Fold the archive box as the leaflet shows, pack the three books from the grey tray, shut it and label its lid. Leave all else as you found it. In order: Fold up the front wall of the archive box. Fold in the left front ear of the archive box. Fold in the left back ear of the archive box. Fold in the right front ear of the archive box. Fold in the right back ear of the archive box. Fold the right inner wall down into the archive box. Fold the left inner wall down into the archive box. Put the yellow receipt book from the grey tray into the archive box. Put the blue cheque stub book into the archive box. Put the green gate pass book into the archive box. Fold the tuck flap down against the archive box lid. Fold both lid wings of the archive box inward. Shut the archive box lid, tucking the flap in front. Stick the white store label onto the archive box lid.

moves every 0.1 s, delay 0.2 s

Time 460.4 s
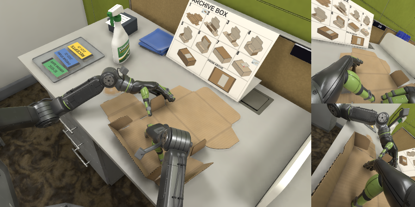C549 R503690366500600504457496590096t515484621i521604624m504606623r488607622l472605602e503660272 L510680404557550435425500434096t515512623i521395625m504394625r488393621l472396602e397688398

Rt500523505i500491503m500497502
Rt500519504i500493502 L500500502
R499514499t500512503i500497501m500495503
Rt500507502i500499501m500497503
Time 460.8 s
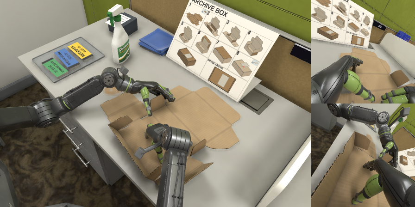C549 R503690365500600502457498590096t515491624i521602626m504607623r488607622l472605602e504660272 L510679404557550435425500434096t515512623i521395625m504394625r488393621l472396602e397688398

Rt500504501i500501500 L501500501
Rt500502501i500502500m499499502
Rt501500500i500503499
Ri500503499m499500501 L498500499
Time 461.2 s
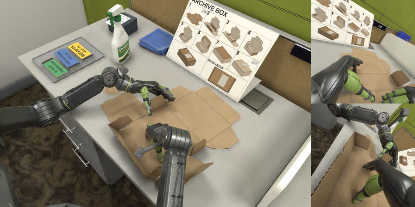C549 R503690366500600503457497590096t515491624i521601626m505606624r488607622l472605602e504659272 L510680405557550435425500434096t515512623i521395625m504394625r488393621l472396602e397687398

Rt500499500 L494500496
Ri500503499 L491500494
L491499494
L492497495498500499500
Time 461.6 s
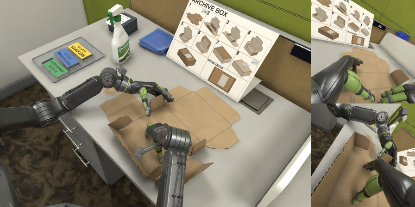C549 R503690366500600503457497590096t515490624i521603625m504605624r488607622l472605602e504660272 L508680404557550435425500434096t515512623i521395625m504394625r488393621l472396602e396688398

Rt500499500 L493495497496501498500r500501501
L493493498494502497500i500498499r500504502
L493493498494503496500i500497499m500499500l500499499
L492492497493503497500t500502499m500498499r500506502
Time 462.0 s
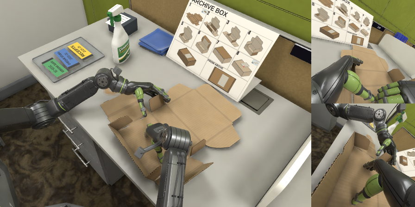C549 R503690366500600503457497590096t515489623i521604625m504605624r488607622l472605602e504660272 L505678402558546433425499434096t515512623i521395625m504394625r488388620l472396602e393690398

L491491496492504498500t500501500i500497499m500499500r500508502
L490490496491504498500t500503499i500497499m500498499r499507502l500498498
L489490496491504498500t500501499i500499499r499509503l500499499
R500514497495500499500 L488491494491504499500t500506497i500495497m500495497r500505500l500495497
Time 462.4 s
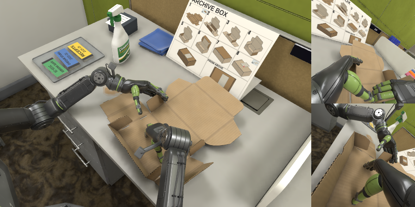C549 R503690366500600503457497590096t515489623i521604625m505605624r488607622l472605602e504660272 L501674401556536426421497439096t515514622i521393624m504392625r488386619l472395601e391691398

L487492493491504499500t500504498i500497498m500498499r500508502l500499500
L486493491491504498500t499507496i500492496m500493496r499502498l500494495
L486493491491504498500i500496498m500497498r498506501l500498499
L486495491492505499500t500506496i500492494m500492494r498500498l500492493
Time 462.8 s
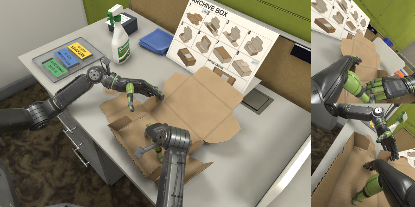C549 R503690366500600503456498590096t515489623i521604625m505605624r488607622l472605602e504659272 L496669399553524419417493444096t515518620i521389621m504389623r489384616l472391599e389692398

L485497490494505500500t502505497i500497497m500496497r497503500l500497498
L485498489496504500500t501507495i500492494m500492494r497498497l499492493
L485498490496504499500t499504497i500496497m500496497r496501499l499497497
L486500490497505499500t499506494i500493494m500493494r496496496l499495495
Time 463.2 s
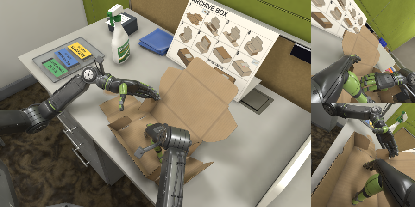C549 R503690366500600503456497590096t515489623i521604625m505605624r488607622l472605602e504660272 L490666395548515414414491450096t516526616i521382616m504381617r489378611l472384594e385694397

L487503490499504499500t500503497i500497498m500497498r496500499l500498498
L488504490500504499500t500506494i500493494m500493494r496495495l498494493
L488504490500504499500m500495496
L488506491500503498500r496498498l499496495
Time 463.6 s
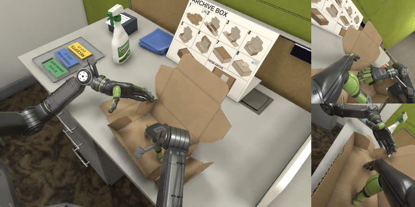C549 R503690366500600503457498590096t515489623i521604625m505605624r488607622l472605602e504660272 L484665391544513411411494455096t515532610i521374611m504374612r489371605l471379589e381696395

L488508492501503497500i500499499r496501501l499497495
L489509493502503497500r495502502l499496495
L490510494502503497500
L492510494503502496500r495503503l500499499
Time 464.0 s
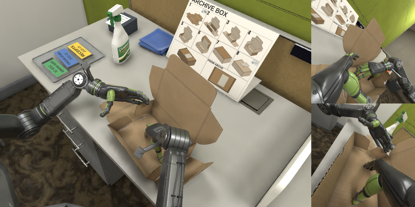C549 R503690366500600503457498590096t514489623i521604625m505605624r488607622l472605602e503660272 L478667387540513409409500459096t515536607i521370607m504370608r488366600l470376584e377699393

L495511496505501495500r495504504
L498512497507500494500r496505505
L499512498507500493500r496505505
L499510498505500495500r496505505
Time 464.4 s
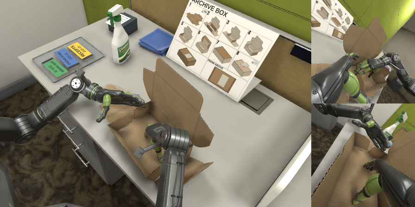C549 R503690366500600503457498590096t514489623i521604625m505605624r488607622l472605602e503660272 L475671385540517410408511462096t515536606i521370607m504370608r487367602l469374582e374701389

hold
hold
L501503500
L501506499502498499500r497503502
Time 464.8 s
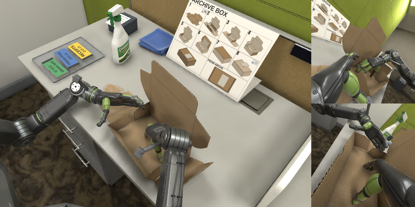C549 R502690366500600503457498590096t514489623i521604625m505605624r488607622l472605602e503660272 L475674385542521412410521462096t515536606i521370607m504370608r487369605l469374583e373703387

L501510498506497495500
L501512498507496494500
L502511499506495494500
L504510497504494497500r497503501
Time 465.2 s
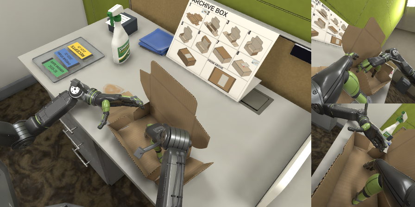C549 R502690366500600503457498590096t514489623i521604625m505605623r488607622l472605602e503660272 L475676384546524414413529461096t515536606i521370607m504370608r487369605l469374583e372705384

L505510495500492500500
L506508495499491500500r497502501
L506506495499491501500r497502502l501502502
L505505496498493502500t500497502i500502501m500501500r498501501
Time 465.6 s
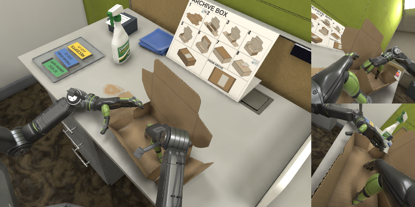C549 R502690366500600503457498590096t514490623i521604625m504605624r488607622l472605602e503660272 L476678383557526422419537454096t515536606i521370607m504370608r489370605l469374583e370707379

L504504498497494503500t500494504i500504502m500502501r498502503l501502502
L504504500497494504500t500490507i500506504m500504502
L504503500497494504500t501494504i500503502m500502501r496506505l501503504
L504503501497496504500t501499501i500499500r495506505
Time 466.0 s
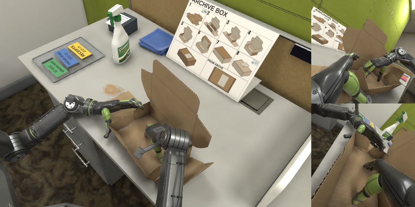C549 R502690366500600503457498590096t514490623i521604625m504605624r488607622l472605602e503660272 L478679382565526428425536445096t514533609i521373608m504371609r492369605l470377585e368709374

L504502504496498503500i500499500m499500501r495506505l501503504
L504502506496499503500
L503502506496499504500t500499501m499501501r495504503
L503503505i500501501l500501501
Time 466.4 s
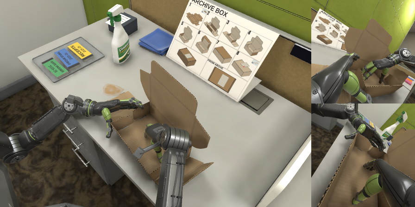C549 R502690366500600503457498590096t514490623i521604625m504605624r488607622l472605602e503660272 L479678382568526431427533441096t515531610i521374610m505373610r493374609l471380589e368710373

L503504505497500503500t500498502m499501501r494503503
L502504505497500503500i500501501m499501501r494503503l500501501
L502504504497500504500t500498501i500501501m499501501
Lt500498501i500502501m499502501r494504503
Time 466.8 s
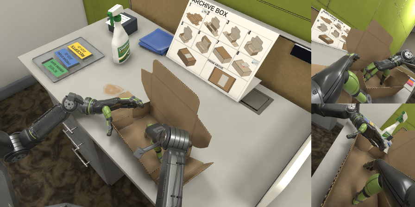C549 R502690366500600503457498590096t514490623i521604625m504605624r488607622l472605602e503660272 L479677384568526431427531439096t515529612i521375611m505374611r493375610l471382591e368710374

hold
hold
hold
L504505500497498502500
